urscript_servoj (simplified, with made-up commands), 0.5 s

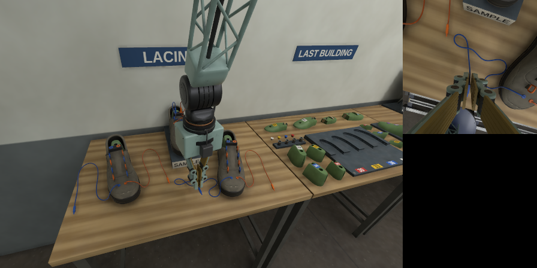R joints -4 39 115 -1 25 -4, 726 50 79, 2 -1 -100, 16 -99 1, 5. Torso joints 162. Camera 305 176 585, 79 -25 -56, -28 -96 3
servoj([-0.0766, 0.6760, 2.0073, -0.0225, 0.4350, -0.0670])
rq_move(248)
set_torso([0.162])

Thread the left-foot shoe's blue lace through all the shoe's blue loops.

servoj([-0.0322, 0.5668, 2.1510, 0.0765, 0.3578, -0.7902])
rq_move(255)
